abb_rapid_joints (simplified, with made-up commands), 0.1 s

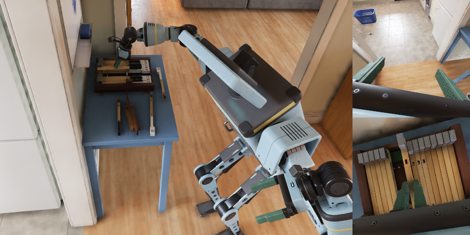R joints 114 98 -85 78 -86 62 -5, 421 -745 84, 38 -11 -92, -28 -96 0, 11. L joints 31 68 70 134 -74 98 -2, 345 412 352, 76 -31 -57, -51 -83 -23, 110. Torso joints 298. Base. Camera 802 710 1095, -35 -64 -68, -91 42 8
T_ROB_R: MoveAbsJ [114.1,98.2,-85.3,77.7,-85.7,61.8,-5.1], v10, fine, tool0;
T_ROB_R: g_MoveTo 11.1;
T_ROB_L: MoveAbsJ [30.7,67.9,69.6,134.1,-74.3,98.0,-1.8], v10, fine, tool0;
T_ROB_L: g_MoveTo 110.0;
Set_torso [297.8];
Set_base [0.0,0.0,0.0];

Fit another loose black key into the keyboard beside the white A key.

T_ROB_R: MoveAbsJ [113.7,98.2,-85.8,77.7,-85.5,60.9,-5.1], v30, fine, tool0;
T_ROB_R: g_MoveTo 0.1;
Set_base [-0.1,-0.1,0.0];
